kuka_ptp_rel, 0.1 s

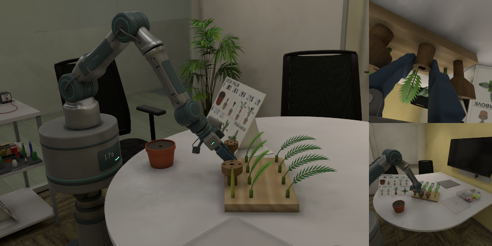R joints 6 47 101 93 22 -124, 718 23 71, 53 32 -78, -51 86 0, 34. Torso joints 145. Base. Camera 1189 -1202 652, -45 84 -31, 89 46 -5

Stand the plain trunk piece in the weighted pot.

PTP_REL {A1 0.30, A2 -1.18, A3 3.25, A4 6.90, A5 0.28, A6 -6.26}
GRIP(0.0)
